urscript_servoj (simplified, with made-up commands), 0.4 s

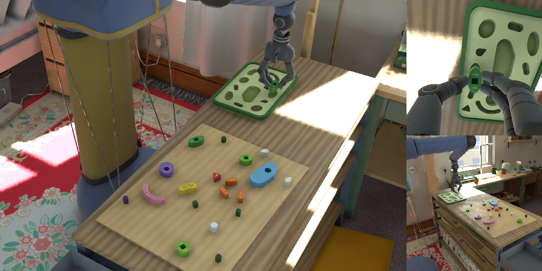R joints 95 1 -112 97 -68 4 -6, 638 192 69, -3 0 -100, -98 -20 3, 24, tips 0 -23 176, 15 23 178, -15 23 177. Torso joints 794. Base. Camera 1455 -1329 1185, -47 62 -63, 79 61 1
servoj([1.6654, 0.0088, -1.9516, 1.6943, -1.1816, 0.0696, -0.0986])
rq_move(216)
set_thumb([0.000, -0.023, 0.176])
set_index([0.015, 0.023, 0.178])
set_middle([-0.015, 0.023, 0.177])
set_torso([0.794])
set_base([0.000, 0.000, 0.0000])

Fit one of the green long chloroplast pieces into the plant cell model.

servoj([1.6608, 0.0091, -1.9536, 1.6929, -1.1776, 0.0633, -0.0995])
rq_move(240)
set_thumb([0.000, -0.016, 0.174])
set_index([0.015, 0.017, 0.176])
set_middle([-0.015, 0.017, 0.176])
set_base([0.000, 0.000, 0.0001])
